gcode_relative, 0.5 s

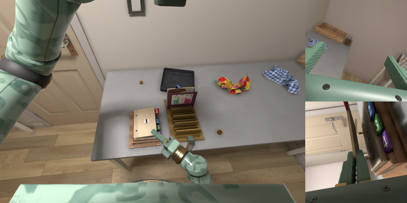R 335 -8 75, 68 72 -10, 1 -14 -99, 4. L 353 -117 575, 15 -99 -7, -96 -16 23, 110. Base. Head 0 54. Camera 129 0 595, 59 0 -81, 0 -100 0

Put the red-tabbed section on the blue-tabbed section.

T1 G91 G1 X0.5 Y0.9 Z-3.9 A0.0 B0.1 C0.5 S4.7
